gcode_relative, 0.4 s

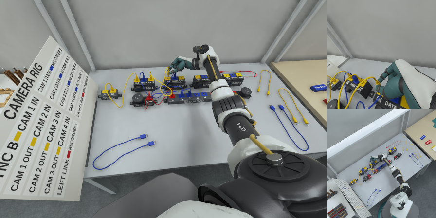R 639 -399 892, 17 79 -59, 98 -22 0, 0, tips 15 36 124, 16 57 126, 7 45 65, -10 43 58, -22 41 53. Base. Head -29 50. Camera 89 -42 1403, 52 -31 -80, -48 -88 3

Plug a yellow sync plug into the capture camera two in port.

G91 G1 X-0.6 Y-0.4 Z-9.2 A0.1 B0.2 C0.0 S0.0
